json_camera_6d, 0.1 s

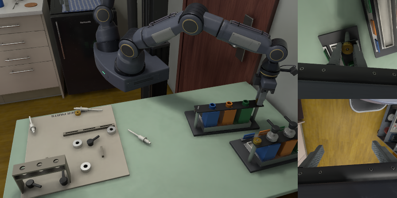R -464 -518 1407, -1 78 62, 47 55 -69, 110. L 449 4 1037, -1 79 62, -19 60 -77, 25. Base. Camera 775, 1 -78 -62
{"right": {"position": [-0.464, -0.518, 1.407], "rotation": [0.884, -0.286, 0.371, 0.468, 0.551, -0.691], "gripper": 0.110}, "left": {"position": [0.449, 0.004, 1.037], "rotation": [0.982, 0.120, -0.144, -0.188, 0.604, -0.774], "gripper": 0.025}, "base": [0.000, 0.000, 0.000]}

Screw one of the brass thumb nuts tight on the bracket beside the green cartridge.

{"right": {"position": [-0.464, -0.518, 1.407], "rotation": [0.884, -0.286, 0.371, 0.468, 0.550, -0.691], "gripper": 0.110}, "left": {"position": [0.450, 0.003, 1.038], "rotation": [0.982, 0.121, -0.144, -0.188, 0.605, -0.774], "gripper": 0.020}, "base": [0.000, 0.000, 0.000]}
